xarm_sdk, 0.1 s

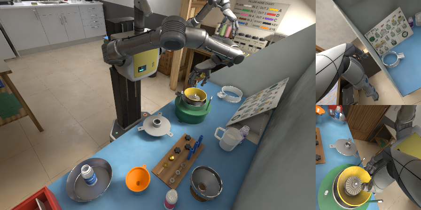R 501 58 1014, 0 -1 -100, -70 -72 1, 37, tips 14 24 134, 25 77 136, 7 78 136, -11 43 71. L 385 555 1197, 0 0 -100, -100 0 0, 104, tips 9 10 133, 25 -112 135, 7 -113 135, -11 -113 131. Base. Camera 813 -662 1464, -49 59 -65, 73 68 7
right.set_servo_cartesian([501.1, 58.0, 1013.5, 179.5, -0.1, -44.3])
right.set_gripper_position(306)
right.move_thumb(14.1, 23.8, 134.4)
right.move_index(25.5, 77.3, 135.7)
right.move_middle(6.7, 77.5, 135.6)
right.move_ring(-10.7, 43.5, 71.4)
left.set_servo_cartesian([385.1, 554.9, 1196.6, 179.9, -0.1, -90.0])
left.set_gripper_position(850)
left.move_thumb(8.8, 9.9, 133.1)
left.move_index(24.9, -112.4, 134.9)
left.move_middle(6.5, -112.6, 135.3)
left.move_ring(-11.3, -113.3, 131.3)
base.move(0.0, 0.0, 0.0)

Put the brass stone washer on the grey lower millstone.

right.set_servo_cartesian([500.8, 57.6, 1016.6, 179.4, -0.1, -44.3])
right.set_gripper_position(310)
right.move_thumb(14.2, 22.9, 134.1)
right.move_index(25.5, 77.2, 135.7)
right.move_middle(6.7, 77.6, 135.8)
right.move_ring(-10.7, 43.4, 72.3)
left.set_servo_cartesian([385.0, 555.0, 1196.7, 180.0, -0.1, -90.0])
base.move(-0.1, 0.0, 0.0)
